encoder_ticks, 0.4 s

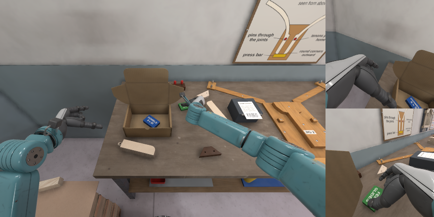R joints 53 17 -69 66 -9 -59 145, 676 -139 842, 64 37 -67, 50 -87 0, 43, tips 15 7 124, 15 86 126, 6 44 74. L joints -5 14 11 137 22 -64 65, 461 260 981, 55 -61 -57, -74 -67 0, 72, tips 15 12 123, 16 -106 124, 6 -44 75. Torso joints 329. Base. Head 0 48. Camera 140 0 1383, 67 0 -74, 0 -100 0
2654,2238,1268,2794,1949,1376,3700,43,15,7,124,15,86,126,6,44,74,1994,2206,2176,3605,2293,1318,2792,72,15,12,123,16,-106,124,6,-44,75,329,0,0,2048,2050,2594

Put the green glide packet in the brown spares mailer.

2655,2180,1267,2666,1915,1447,3730,61,15,-5,124,15,98,126,6,44,73,1994,2206,2176,3605,2293,1317,2793,72,15,12,123,16,-106,124,6,-43,75,329,0,0,2048,2050,2594
